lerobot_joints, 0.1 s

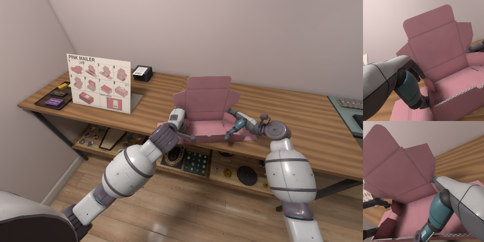R joints 32 20 -10 99 67 -66 32, 681 -66 57, -19 86 -47, 98 12 -17, 119, tips 21 -44 130, 30 160 130, 6 160 131. L joints 22 25 -26 128 -12 -69 54, 629 127 68, 43 -13 -89, -89 -23 -40, 61, tips 21 -17 153, 30 -98 154, 6 -98 155. Torso joints 516. Base. Head 14 49. Camera 163 19 636, 64 16 -75, 25 -97 0
{"right_j1.pos": 32.0, "right_j2.pos": 19.6, "right_j3.pos": -10.0, "right_j4.pos": 99.4, "right_j5.pos": 67.1, "right_j6.pos": -65.9, "right_j7.pos": 31.7, "right_grip.pos": 100, "right_thumb_x.pos": 21.5, "right_thumb_y.pos": -44.0, "right_thumb_z.pos": 130.2, "right_index_x.pos": 29.8, "right_index_y.pos": 160.4, "right_index_z.pos": 130.2, "right_middle_x.pos": 6.1, "right_middle_y.pos": 160.1, "right_middle_z.pos": 131.1, "left_j1.pos": 22.1, "left_j2.pos": 25.1, "left_j3.pos": -26.2, "left_j4.pos": 128.0, "left_j5.pos": -11.9, "left_j6.pos": -69.1, "left_j7.pos": 54.0, "left_grip.pos": 51, "left_thumb_x.pos": 20.6, "left_thumb_y.pos": -16.6, "left_thumb_z.pos": 153.0, "left_index_x.pos": 29.6, "left_index_y.pos": -97.8, "left_index_z.pos": 154.4, "left_middle_x.pos": 6.1, "left_middle_y.pos": -98.5, "left_middle_z.pos": 154.9, "t1.pos": 515.8, "forward.pos": 0.0, "left.pos": 0.0, "turn_left.pos": 0.0, "pan.pos": 14.3, "tilt.pos": 48.8}

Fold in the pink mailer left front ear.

{"right_j1.pos": 31.5, "right_j2.pos": 19.0, "right_j3.pos": -9.5, "right_j4.pos": 98.2, "right_j5.pos": 68.8, "right_j6.pos": -64.3, "right_j7.pos": 28.0, "right_grip.pos": 100, "right_thumb_x.pos": 9.4, "right_thumb_y.pos": -37.7, "right_thumb_z.pos": 132.8, "right_index_x.pos": 29.7, "right_index_y.pos": 159.5, "right_index_z.pos": 130.9, "right_middle_x.pos": 5.7, "right_middle_y.pos": 159.7, "right_middle_z.pos": 131.5, "left_j1.pos": 26.7, "left_j2.pos": 23.8, "left_j3.pos": -29.9, "left_j4.pos": 125.9, "left_j5.pos": -8.9, "left_j6.pos": -71.7, "left_j7.pos": 50.2, "left_grip.pos": 50, "left_thumb_x.pos": 21.4, "left_thumb_y.pos": -18.4, "left_thumb_z.pos": 153.1, "left_index_x.pos": 30.0, "left_index_y.pos": -98.2, "left_index_z.pos": 154.4, "left_middle_x.pos": 6.1, "left_middle_y.pos": -98.6, "left_middle_z.pos": 155.0, "t1.pos": 514.8, "forward.pos": -0.1, "left.pos": -0.1, "turn_left.pos": 0.0, "pan.pos": 14.3, "tilt.pos": 48.8}
